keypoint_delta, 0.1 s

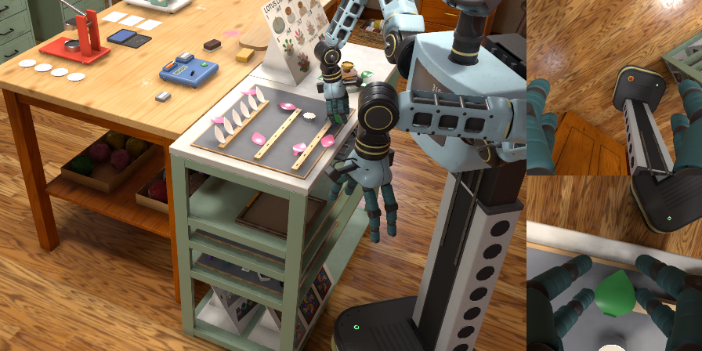R 275 1016 1731, 27 96 -2, -22 4 -97, 38, tips 19 -27 131, 19 27 131, -19 29 131, -19 -28 131. L 203 729 896, 0 100 0, -48 0 88, 112, tips 19 66 131, 19 -66 131, -19 -66 131, -19 66 131. Base. Camera 1918, 2 59 81, 100 -3 0

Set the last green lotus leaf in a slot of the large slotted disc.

R500483500501501503499501495t500500499i500501500m500497499r500503500 L500500500 B500500500
